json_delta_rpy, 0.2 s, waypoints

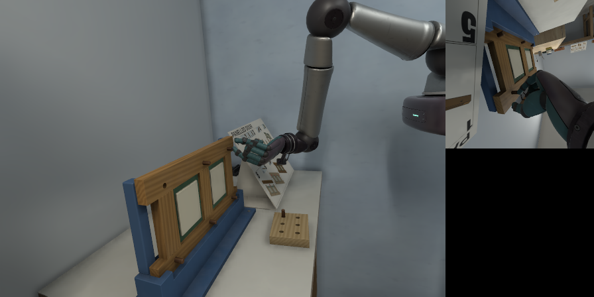R 602 184 237, 86 29 42, -5 87 -50, 11, tips 15 29 125, 15 66 125, 7 43 74, -10 40 66, -21 39 59. Base. Camera 368 836 377, 39 -90 -21, -92 -38 -9

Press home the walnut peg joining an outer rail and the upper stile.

{"arm": {"position": {"x": -0.6, "y": -1.2, "z": 1.1}, "rotation": {"roll": -0.1, "pitch": -0.2, "yaw": -0.8}, "thumb": {"thumb_x": -0.4, "thumb_y": -0.3, "thumb_z": 0.0}, "index": {"index_x": 0.0, "index_y": -0.3, "index_z": 0.3}, "middle": {"middle_x": -0.1, "middle_y": 0.0, "middle_z": 0.1}, "ring": {"ring_x": 0.0, "ring_y": -0.1, "ring_z": 0.0}, "little": {"little_x": 0.2, "little_y": 0.9, "little_z": -0.8}}, "base": {"forward": -0.1, "left": 0.0, "turn_left": 0.0}}
